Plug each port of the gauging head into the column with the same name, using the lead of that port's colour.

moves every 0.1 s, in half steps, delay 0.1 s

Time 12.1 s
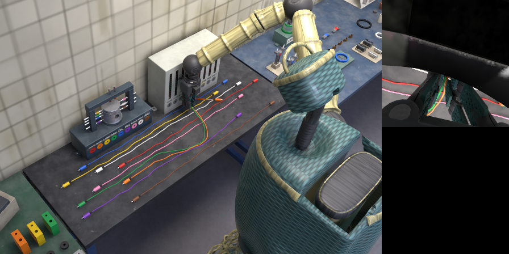C548 R521855614498600502573500568012e621729627

R489496512513500513500
R487494513515502514500
R486494515515502514500e503486495
R486492515512500511500e503492497
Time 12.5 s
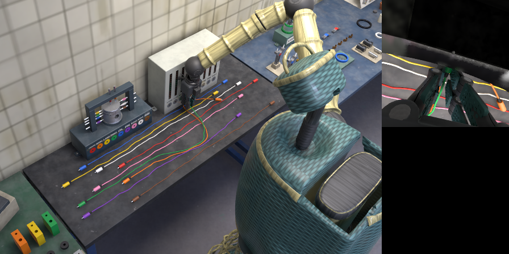C548 R521856615493599507573500568012e621728627

hold
hold
hold
R496494506
R500494500503500503510
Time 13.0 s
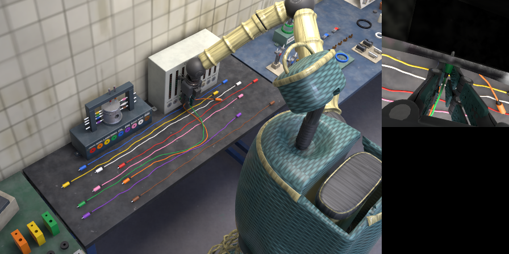C548 R520856615490599511573500568012e621727627

hold
hold
R501498497503502501500
R501496497
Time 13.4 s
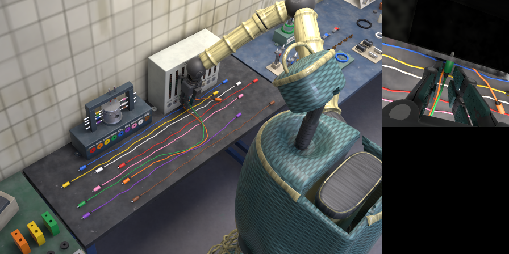C548 R520855615489599512573500568022e622726626

R503482497
R509466497500506500520
R525454506497526499500e535478492
R540452518497548497500e546476493
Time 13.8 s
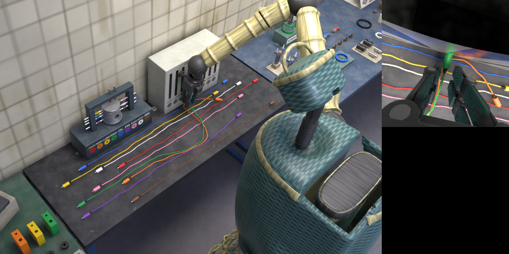C548 R522850615489599512576500564027e624724625

R548468530495562497500e542480494
R548486537495570497500e535488497
R547498541493574498500e531496498
R547502541493572498500e532500500
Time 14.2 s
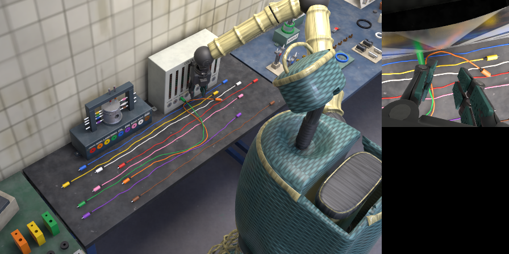C548 R532844622496599512598501521042e633720624

R547504541494572500500e532502500
R547508541496572499500e532504502
R544512538496568499500e532506502
R539514535496562501500e530508503
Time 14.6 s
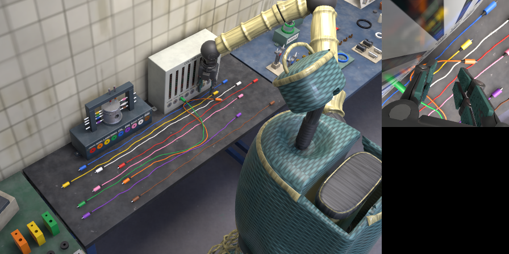C548 R543846631501600507594501467042e641720624

R536518532497554503500
R530522528497546503500
R523532520498536501500
R516536511500524500500
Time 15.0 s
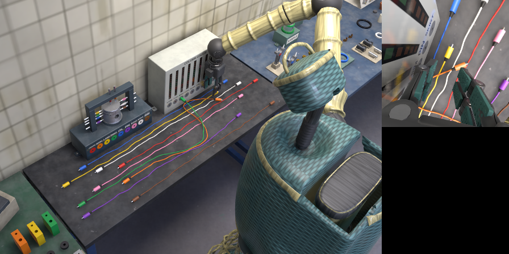C548 R550849638501600504577502436042e647722625

R508530506500512500500e498516507
R503520501
R500512500
hold
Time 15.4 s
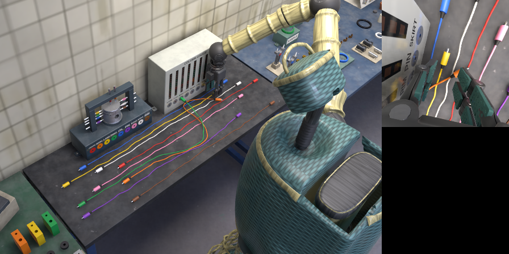C548 R552857640502600503569501427042e646725626

hold
hold
R497514505494502508479
R493532511490502514500
